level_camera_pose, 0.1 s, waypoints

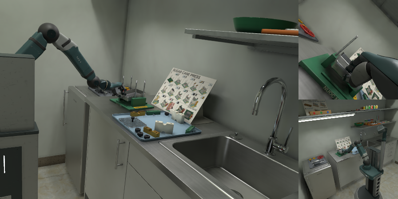R -127 396 1548, 50 80 31, 59 -59 55, 0, tips 15 38 123, 21 50 124, 4 50 123. Base. Camera 1371, 3 25 97, 99 -12 0
R468599637550580531559441555000t500500500i500500500m500500500 B500500500

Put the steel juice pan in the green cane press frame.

R468600637550580532559441555000t503528487i498476485m501485489 B501500501
